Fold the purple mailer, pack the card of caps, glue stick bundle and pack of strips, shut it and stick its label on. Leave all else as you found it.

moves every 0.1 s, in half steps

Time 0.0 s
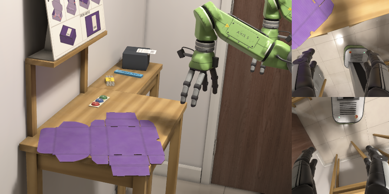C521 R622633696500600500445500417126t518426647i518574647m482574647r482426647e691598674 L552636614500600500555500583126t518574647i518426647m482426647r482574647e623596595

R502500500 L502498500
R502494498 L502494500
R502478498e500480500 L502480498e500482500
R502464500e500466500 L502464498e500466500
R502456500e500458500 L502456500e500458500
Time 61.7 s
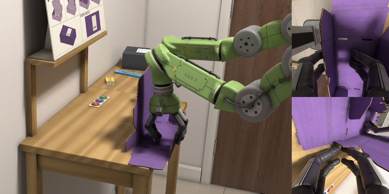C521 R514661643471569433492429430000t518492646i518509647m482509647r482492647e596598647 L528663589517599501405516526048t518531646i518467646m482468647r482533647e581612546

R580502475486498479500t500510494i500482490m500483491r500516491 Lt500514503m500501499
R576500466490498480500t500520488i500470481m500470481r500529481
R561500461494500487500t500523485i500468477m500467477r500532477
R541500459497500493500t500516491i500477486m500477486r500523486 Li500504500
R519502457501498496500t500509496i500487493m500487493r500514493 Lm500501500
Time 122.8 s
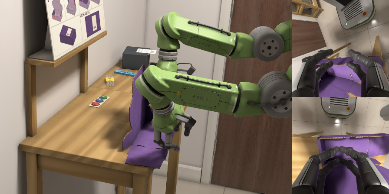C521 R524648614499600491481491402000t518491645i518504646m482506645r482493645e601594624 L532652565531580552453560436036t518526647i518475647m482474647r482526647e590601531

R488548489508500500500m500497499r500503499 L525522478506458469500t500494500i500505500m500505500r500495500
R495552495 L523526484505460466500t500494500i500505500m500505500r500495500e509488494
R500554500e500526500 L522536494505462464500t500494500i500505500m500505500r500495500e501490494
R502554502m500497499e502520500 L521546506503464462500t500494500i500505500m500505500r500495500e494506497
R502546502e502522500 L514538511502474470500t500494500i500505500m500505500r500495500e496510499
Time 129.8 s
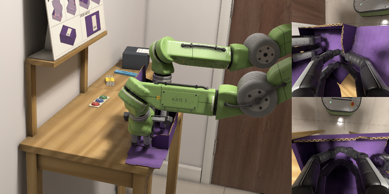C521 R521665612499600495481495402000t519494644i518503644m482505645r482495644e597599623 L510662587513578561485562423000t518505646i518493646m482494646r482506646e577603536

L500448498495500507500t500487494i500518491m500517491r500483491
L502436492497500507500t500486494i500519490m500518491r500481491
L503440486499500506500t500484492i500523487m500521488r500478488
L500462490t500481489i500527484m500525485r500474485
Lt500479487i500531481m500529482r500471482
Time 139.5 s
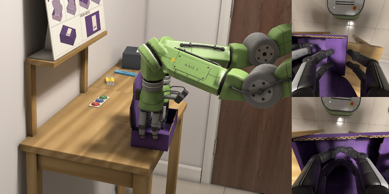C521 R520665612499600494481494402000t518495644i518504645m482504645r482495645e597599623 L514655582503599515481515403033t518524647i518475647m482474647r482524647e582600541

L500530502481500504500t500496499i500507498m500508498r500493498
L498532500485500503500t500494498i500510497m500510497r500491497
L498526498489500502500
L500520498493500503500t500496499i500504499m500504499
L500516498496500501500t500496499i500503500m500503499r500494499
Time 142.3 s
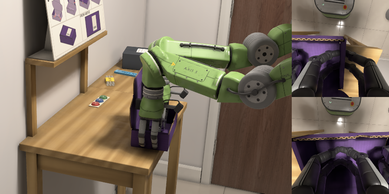C521 R520665612499600495481495402000t518495644i518504645m482504645r482495645e597599623 L514664580500600499481499402003t518513644i518493641m482493641r482513644e581601544

Lt500481491i500518492
L499500504
L499500504i500519490m500520490r500471484
L499500504
L500500502
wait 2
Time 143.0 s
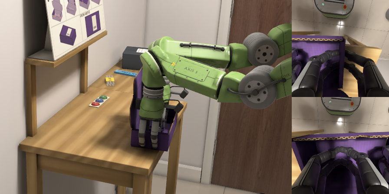C521 R520665612499600494481494402000t518495644i518504645m482504645r482495645e597599623 L514663580500600499481499402003t518512644i518492642m482492643r482512644e581601544

L498488500t500491496i500511495m500511495r500485493
L498478498502500502500t500500499i500501500m500501500r500499500
L498470500499500518500t500500499i500501500m500501500r500499500
L500468502497498536500t500500499m500502499r500499500
L504476501496498544500t500499500r500499499
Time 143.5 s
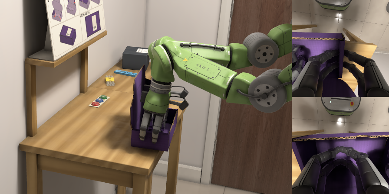C521 R520665612499600494481494402000t518495644i518504645m482504645r482495645e597599623 L513658580482598498483495402007t518513644i518490644m482490644r482513645e587603541

L506482501493496546500
L504486501493494546500i500503498m500503498
L504488503491492545500i500504498m500504498r500498499
L506492503489490545500i500504497
L506496501489490545500t500497499i500505497m500504498
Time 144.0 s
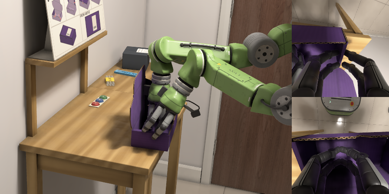C521 R520665612499600494481494402000t518495644i518504645m482504645r482495645e597599623 L514654580445582487495481402007t518514644i518490643m482493643r482512644e601608534

L506498503490488543500m500501499
L506498503490488541500t500504502i500494503m500494504r500502502
L502498502495494526500i500493504m500495505r500500502
L500502502m500497504
Lt500502501i500496502m500502502r500497501
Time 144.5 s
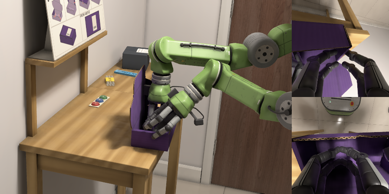C521 R520665612499600494481494402000t518495644i518504645m482504645r482495645e597599623 L514653580428567480506476403017t518517646i518484646m482489647r482512646e604610531

L500506500498500500500m500505500r500496500
Lt500501500i500499500m500505500r500496500
L498504502m500505500r500495500
L498506502r500496500
L498508502t500496499i500506498m500506497r500495498
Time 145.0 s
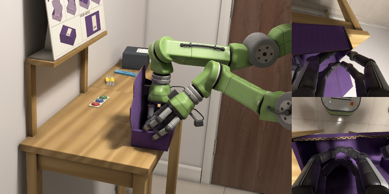C521 R520665612499600494481494402000t518495644i518504645m482504645r482495645e597599623 L514654580428566479506476403019t518518647i518483647m482494647r482508647e604610531

L498508502t500485495i500521492m500520489r500481490
L500508502t500496500i500504500m500502499r500497499
L500512502t500502501i500501502m500500501
L500518502t500493497i500506498m500513494r500488495
L498522500t500482492i500521489m500524486r500474485
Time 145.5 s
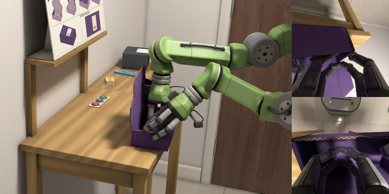C521 R520665612498600494481494402000t518495644i518504645m482504645r482495645e597599623 L514655581427566479506476403007t518516646i518493645m482497646r482508647e604610532

L498526498t500474486i500530480m500533476r500464475
L501530496i500525484m500532478
L501534496i500526483m500533478r500464476
L501536496
hold
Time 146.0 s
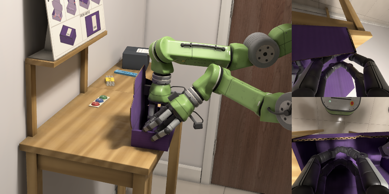C521 R520665612498600494481494402000t518495644i518504645m482504645r482495645e597599623 L514656581426564479506476403004t518516646i518496643m482497645r482507647e604611532

hold
L501524494t500480491i500519488m500525484r500472483
R512536500 L503512493t500493498i500507497m500509496r500490496
L503502493499496494500t500501500i500499500m500499500r500501500
R512538500 L503492493500496492500t500502500
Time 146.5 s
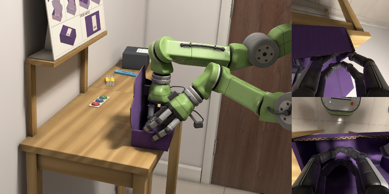C521 R520665612499600494481494402000t518495644i518504645m482504645r482495645e597599623 L514655581428566479506476403008t518516646i518493644m482496645r482509647e604611532

L499478494499500475500t500503500i500500499m500499500r500502500
L493464497499504455500t500503500i500500499m500499500r500502500
L488462498501504445500t500506500i500495499m500494500r500507500e457478541
L489466496505506444500t500504500i500492500m500487500r500510499
L491472494509506445500t500502500i500491502m500487501
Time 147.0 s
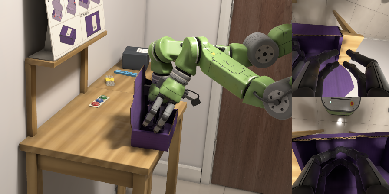C521 R520665612499600494481494402000t518495644i518504645m482504645r482495645e597599623 L515648579460590483492478403021t518522646i518485644m482487646r482516646e597606538

L491478492513506445500t500498500i500493502r500506500
L489484484520508449500
L487490471530508453500i500501501m500502500r500498500
L486494458540506461500t500496500i500503501m500505500r500495500
L482496448547504470500i500504500
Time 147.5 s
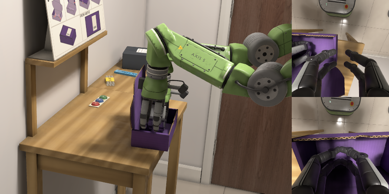C521 R520665612499600494481494402000t518495644i518504645m482504645r482495645e597599623 L513644573499599511482511402020t518518646i518483647m482484646r482517647e585598540

L479498441551502479500t500496500i500505500m500505500r500495500
L475500442552502486500t500496500i500505500m500505500r500495500
L464500446553502490500t500496500i500505500m500505500r500495500
L448500453552500494500t500496500i500505500m500505500r500495500
L423500475547500501500t500496500i500505500m500505500r500495500
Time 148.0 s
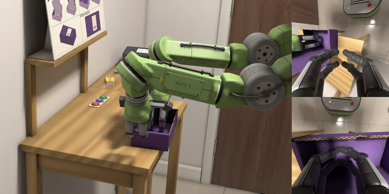C521 R520665612499600494481494402000t518495644i518504645m482504645r482495645e597599623 L504643559509582556484557419007t518512646i518490647m482491647r482510647e576596530

L404498502538502505500t500496500i500505500m500505500r500495500
L401496530527502509500t500496500i500505500m500504500r500495500
L412496552516500511500t500496500i500504500m500503500r500496500
Ri500464475 L456498577507498505500t500496501i500503500
L503498590502498500500t501497500i500501499m500502499r500498499
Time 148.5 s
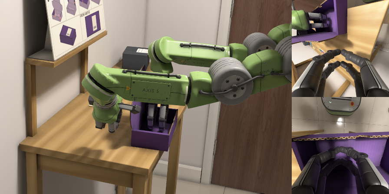C521 R520665612499600495481495402000t518495644i518504645m482504645r482495645e597599623 L485642571506570571479570432000t518507647i518494647m482493648r482507648e557593528

L535500560499498496500t501493497i500511495m500512495r500488495
L550500514497498493500t500491495i500515493m500516493r500484493
L555500490498500491500t500497498i500508497m500508497r500492497
L555502488498502489500m500507497
L558502493500502490500i500506498m500506497r500494497
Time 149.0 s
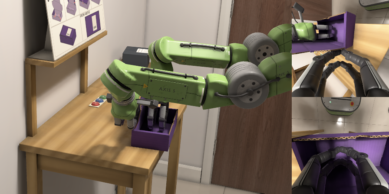C521 R520665612499600494481494402000t518495644i518504645m482504645r482495645e597599623 L498641574510571570484570431000t518507647i518495647m482494647r482506647e568596531

L562502498500500490500t500490495i500515492m500516491r500483491
R512538500500502500500 L562502506t500482490i500525485m500527484r500473484
L552502514498502498500t500476486i500532478m500534477r500466477e546514503
L536502525496502499500t500475485i500534476m500536475r500464475e531510508
L517500536492502498500e514504511
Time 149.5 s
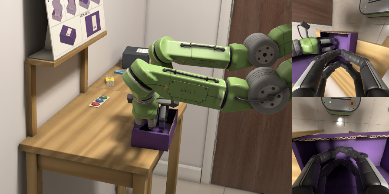C521 R520665612499600495481494402000t518495644i518504645m482504645r482495645e597599623 L512641577512572568487569429000t518506646i518496646m482496646r482505647e580599531

L499498545490502500500
L488500549487502502500t500479487i500530479m500531479r500467478
L479500545487500504500t500486492i500522487m500522486r500476486
L473500535489500502500t500493496i500512494m500512493r500486493
L471500521t500500499i500502499m500502498r500496498
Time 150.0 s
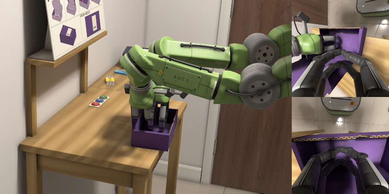C521 R520665612498600495481494402000t518495644i518504645m482504645r482495645e597599623 L508641587512579561486562423000t518507646i518496646m482495646r482506647e577598535

L471500511t500500499r500497498
L472500507i500502499m500503498
L477500502m500503498
L505502473508498500500
L532504441517498497500r500496498
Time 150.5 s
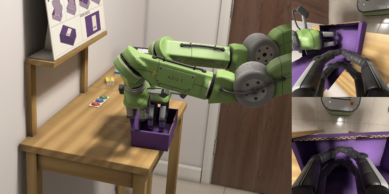C521 R520665612499600494481494402000t518495644i518504645m482504645r482495645e597599623 L506641584512576564486565425000t518509646i518496646m482493646r482506646e573597535

L536506419517500497500
L522504419513500498500
L510504449
L503504482502502498500
L498502500500502498500
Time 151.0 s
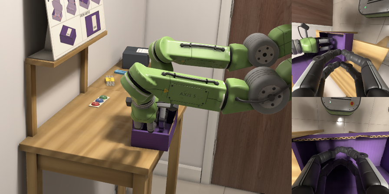C521 R520665612499600495480494402000t518495644i518504645m482504645r482495645e597599623 L511641571512571570487571431000t518509646i518496646m482493646r482506646e580598530

hold
Lr500497498
hold
L498500500498500500500
R512534500t500518491i500472483m500473483r500527484 L496498491489500504500
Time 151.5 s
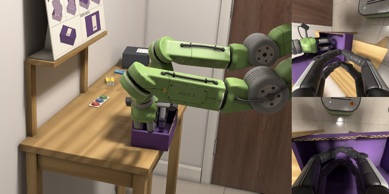C521 R520665612499600495480494402000t518495644i518504645m482504645r482495645e597599623 L511641570513572569487570430000t518509646i518496646m482494646r482507646e579598530

R512528500t500505498i500490495m500490495r500510495 L492494480476498510500
R512522500t500495502i500506501m500505501r500495501 L491490474469498512500
R512518500t500493503i500508502m500508502r500493502 L491488474469500512500
R512512500 L493490474469500512500t500497499
R512508500t500492503r500494502 L492492476469498512500
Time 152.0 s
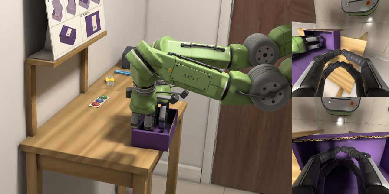C521 R520665612498600494480494402000t518494645i518509646m482509646r482492645e598599623 L508640562503588546481546413000t518509646i518496646m482494646r482507646e582597531

R510502502t501491503i500505501m500505501r500494502 L490492480469498512500
R510498502t501491503i500505501m500504501r500494502 L489494484467498510500
R506494501t501492503r500494502 L489496486467498510500i500503498
R502492500500500502500t500491502i500503500m500502500r500493501 L488498488469498510500
R490492488504500511500t500493501m500502500r500497500 L491498492480498506500
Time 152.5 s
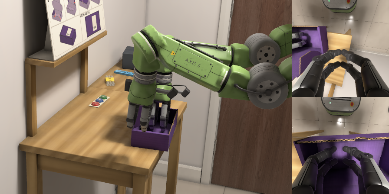C521 R521663612497600495480495402016t519482648i518514647m482514647r482484647e599599623 L504639557494598520480519404000t518508646i518495646m482494646r482507646e582597534

R479492471510498520500t500500499i500501500r500500499
R475496462513498525500t500504499
R472496464511500527500r500501500 L504500499500500502500
R474496479507500518500
R474498497 L502500500
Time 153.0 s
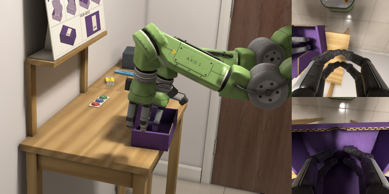C521 R513662605479598504482500402014t519485647i518515647m482515647r482484647e602601620 L504639557493598519480517403000t518508646i518495646m482494646r482507646e582597534

R464500507
R455502512
R451498511
R457498510
R485492503
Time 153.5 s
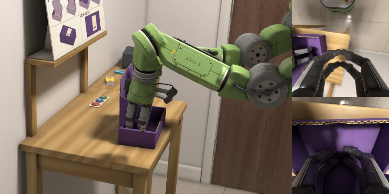C521 R501662607480598504482500402014t519485647i518515647m482515647r482485647e591598619 L503639557493598519480517403000t518508646i518495646m482494646r482507646e582597534

R519484498
R533454496
R532424502t500498500i500502500m500502500r500499500
R531414520498500500500t500493500i500507500m500507500r500493500
R532426543494500497500
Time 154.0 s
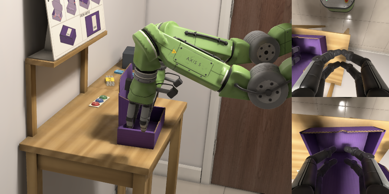C521 R509647609479598502482498402022t519481647i518518647m482519647r482482647e597596620 L504639557493598519480517404000t518508646i518495646m482494646r482507646e582597534

R531448569491498494500r500495500
R530468587491498494500
R528482595489498494500
R530488598489498496500
R530492598491498496500
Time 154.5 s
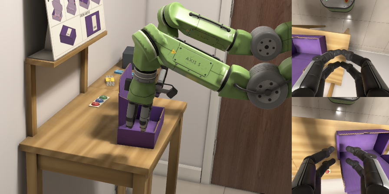C521 R516640633483598492484489402028t519478647i518522647m482522647r482478647e602594628 L504639557493598519480517403000t518508646i518495646m482494646r482507646e582597534

R528494597491500496500
R526496597491500494500
R525496592491498494500
R517496560494498497500
R508498522498500500500
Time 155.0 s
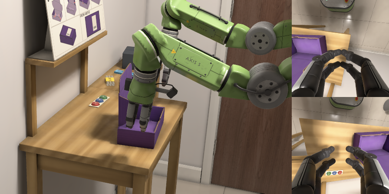C521 R522639653486598484484482403028t519478647i518522647m482522647r482478647e602592637 L504639557493598519480517403000t518508646i518495646m482494646r482507646e582597534

hold
hold
R502498498
hold
R504498501 L504498499i500504499
R506498501
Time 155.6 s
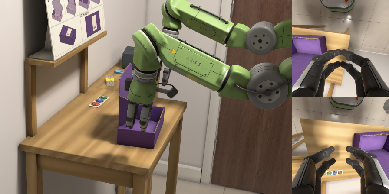C521 R522639653486598484484482403028t519478647i518522647m482522647r482478647e602592637 L504639557493598519480517403000t518508646i518495646m482494646r482507646e582597534

hold
R504498499
hold
hold
Rt500496500i500504500m500504500r500495500 L495498460
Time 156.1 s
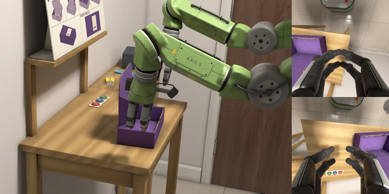C521 R522639653486598485484482403028t519478647i518522647m482522647r482478647e602592637 L504639556493598519480517404000t518508646i518495646m482494646r482507646e582597534

Rt500490500i500510500m500510500r500490500 L489498422
R500498500t500485500i500515500m500515500r500485500 L484498405
Rt500483500i500518500m500518500r500482500 L484500405
Rt500482500i500519500m500519500r500481500 L486498406
Rt500482500i500519500m500519500r500481500 L485498408
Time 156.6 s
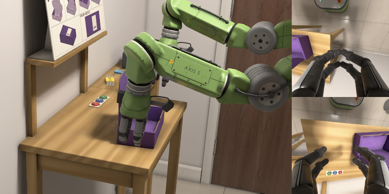C521 R522639653486598484484482403073t519455647i518544647m482544647r482456647e602592637 L500638531493598519480518404000t518508646i518495646m482494646r482507646e579596528

R500498500t500482500i500519500m500519500r500481500 L485498408
Rt500483499i500519499m500519499r500481499 L485498409
Rt500485499i500515499m500515499r500485499 L485498408
Rt500490499 L486498414498498500500
Ri500504500m500504500 L492498446
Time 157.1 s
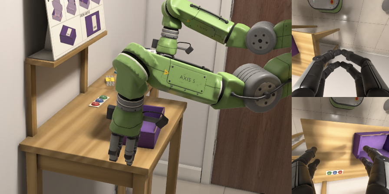C521 R522638653486598485484482403119t519432646i518567646m482567646r482433646e602592637 L495638507493598519481518404000t518508646i518495646m482494646r482507646e572594520

hold
Rt500501500
hold
hold
hold
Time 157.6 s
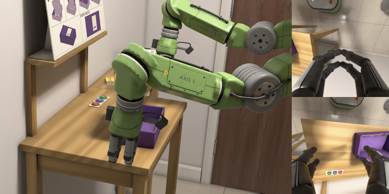C521 R522638654486598485484482403119t519432646i518568647m482568647r482433646e602592637 L495638507493598519481517403000t518508646i518495646m482494646r482507646e571594519

hold
hold
hold
L502498502
hold
hold
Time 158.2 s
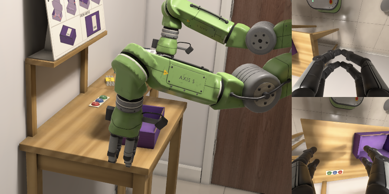C521 R522638653486598485484482403119t519432646i518568647m482568647r482433646e602592637 L495638507493598519481517403000t518508646i518495646m482494646r482507646e571594519

Li500503499 B502497500
B507489500
B514478500
Li500503498 B522467500
B528459500
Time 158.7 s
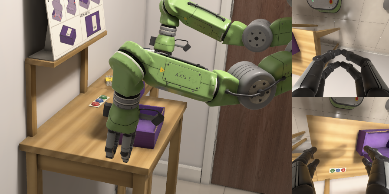C521 R519638662486598485484483403119t519432646i518568647m482568647r482433646e598592647 L493638515493598519481518403000t518508646i518495646m482494646r482507646e568594529

R498504512 B532452500
B534448500
B535448500
B533451501
B529456501
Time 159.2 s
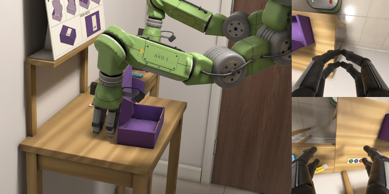C521 R508639694486598484484482403119t519432646i518568647m482568647r482433646e588592677 L482638548493598518481517403000t518508646i518495646m482494646r482507646e558594559

B524463500
B518473500
B511484500
hold
hold
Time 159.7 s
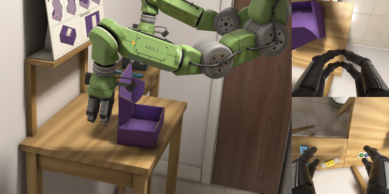C521 R503639709486598484484482403119t519432646i518568647m482568647r482433646e584592691 L477638562493598518481516403000t518508646i518495646m482494646r482507646e553594574

hold
hold
hold
hold
hold
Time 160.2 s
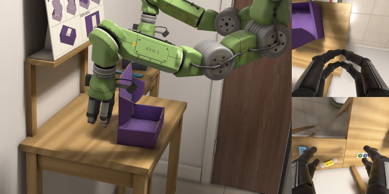C521 R503639707486598485484482403119t519432646i518568647m482568647r482433646e583592691 L477638561493598519481517403000t518508646i518495646m482494646r482507646e553594573

hold
hold
R483492464505504505500
R460490431511508508500 Li500504499
R451490419513508509500
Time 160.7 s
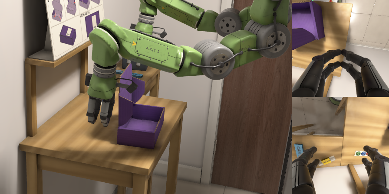C521 R499637701483598489482486403119t519432646i518568647m482568647r482433646e583592688 L477638561493598519481517403000t518508646i518495646m482494646r482507646e553594573

R449488419512508511500
R450488421512510512500
R452490421512510512500
R450490421510508510500
R450496421510508510500
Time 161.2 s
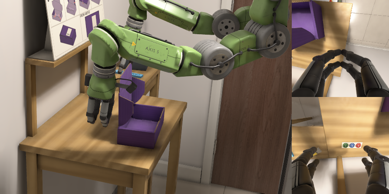C521 R485635679474597502474495403119t519432646i518568647m482568647r482433646e577592680 L477638561493598518481517403000t518508646i518495646m482494646r482507646e553594573

R447506425512508511500
R448522435510508510500
R453548460507506507500
R463568489
R483548503499500504500
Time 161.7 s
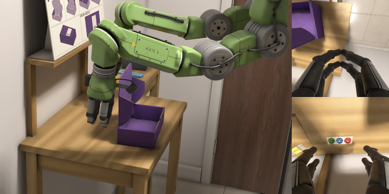C521 R471644665469594511469501405119t519432646i518568647m482568647r482433646e567591672 L477639561493598519481517403000t518508646i518495646m482494646r482507646e553594573

R497518506
hold
hold
R504498501
hold
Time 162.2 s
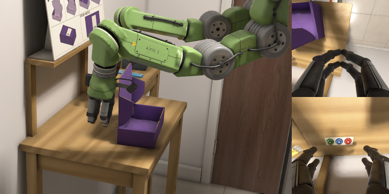C521 R471647666467594511469500405119t519432646i518568647m482568647r482433646e567592672 L477638561493598519481517403000t518508646i518495646m482494646r482507646e553594573

R497512504t500505500i500495500m500495500r500505500
R492532509500498500500 L502498502
R488548512t500505500i500495500r500505500
R485550513i500496500m500496500r500504500
R486552511500498502500t500502500i500497500
